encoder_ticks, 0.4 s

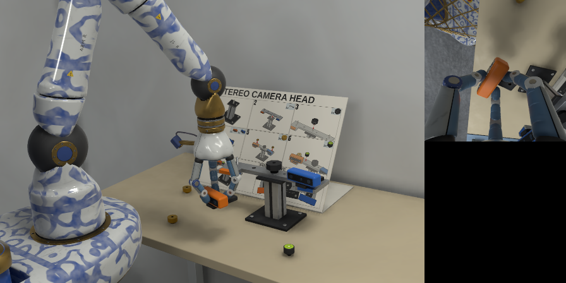R joints 25 12 -4 133 2 35 -13, 342 -154 123, 0 0 -100, 95 -30 0, 30, tips 0 -26 147, 18 11 146, -18 11 146. Torso joints 536. Base. Camera -533 -855 603, 74 60 -30, 61 -79 -7
2331,2185,2001,3560,2066,2447,1903,30,0,-26,147,18,11,146,-18,11,146,536,0,0,2048

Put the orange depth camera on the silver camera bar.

2268,2213,2056,3367,2042,2622,1870,14,0,-18,144,16,5,145,-17,6,145,536,0,0,2048
